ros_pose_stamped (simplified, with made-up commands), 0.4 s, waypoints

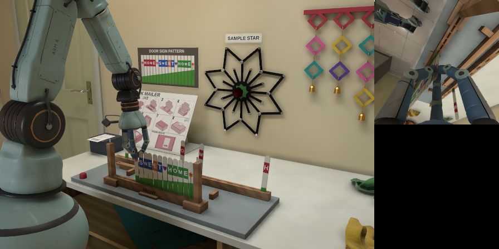R 315 26 154, 1 -9 -100, 99 14 0, 0, tips 0 -7 146, 6 4 145, -6 4 145. Base. Camera -364 -849 522, 71 66 -24, 68 -73 -2
pose: {position: {x: 0.3152, y: 0.0258, z: 0.1538}, orientation: {x: 0.655, y: 0.754, z: -0.031, w: 0.036}}
gripper: {position: 0.0000}
thumb: {thumb_x: 0.0000, thumb_y: -0.0075, thumb_z: 0.1463}
index: {index_x: 0.0062, index_y: 0.0044, index_z: 0.1451}
middle: {middle_x: -0.0061, middle_y: 0.0042, middle_z: 0.1452}
base: {forward: 0.0000, left: 0.0000, turn_left: 0.000}

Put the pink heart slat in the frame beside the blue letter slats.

pose: {position: {x: 0.3156, y: 0.0233, z: 0.1476}, orientation: {x: 0.656, y: 0.754, z: -0.024, w: 0.029}}
gripper: {position: 0.0046}
thumb: {thumb_x: 0.0000, thumb_y: 0.0055, thumb_z: 0.1383}
index: {index_x: -0.0027, index_y: -0.0047, index_z: 0.1381}
middle: {middle_x: 0.0039, middle_y: -0.0058, middle_z: 0.1372}
base: {forward: -0.0001, left: -0.0002, turn_left: 0.000}
